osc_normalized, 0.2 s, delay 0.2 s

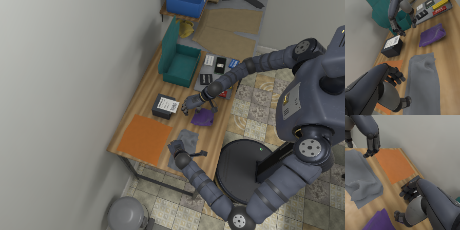R 513 -31 118, -1 0 -100, 94 34 -1, 37, tips 15 21 124, 21 73 125, 4 73 125, -12 74 122, -28 76 109. L 529 196 88, 0 0 -100, -48 88 0, 40, tips 15 -19 124, 21 -74 125, 4 -74 125, -13 -75 121, -28 -76 109. Base. Camera 462 558 1217, 12 -44 -89, -97 -24 -1

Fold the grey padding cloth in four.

[0.000, 0.000, 0.000, 0.000, 0.000, 0.000, 0.22, 0.000, 0.000, 0.000, 0.000, 0.000, 0.000, 0.000, 0.000, 0.000, 0.000, 0.000, 0.000, 0.000, 0.000, 0.000, -0.031, -0.061, -0.032, 0.000, 0.000, -0.156, 0.13, 0.000, 0.000, 0.000, 0.000, 0.000, 0.000, 0.000, 0.000, 0.000, 0.000, 0.000, 0.000, 0.000, 0.000, 0.000, 0.000, 0.000, 0.000]
